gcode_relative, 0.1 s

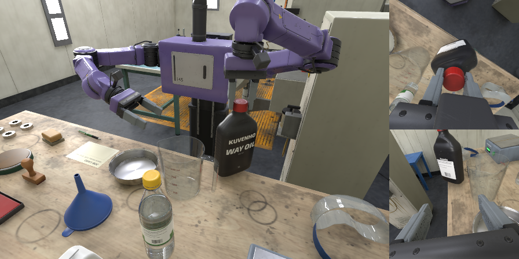R 496 23 150, -2 93 -38, 100 3 0, 86. L 481 299 242, -1 0 -100, -36 93 0, 38. Camera 1011 403 479, -79 -35 -51, -40 91 0

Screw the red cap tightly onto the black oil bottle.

T2 G91 G1 X9.9 Y14.8 Z-0.1 A-0.1 B0.0 C3.9 S28.5
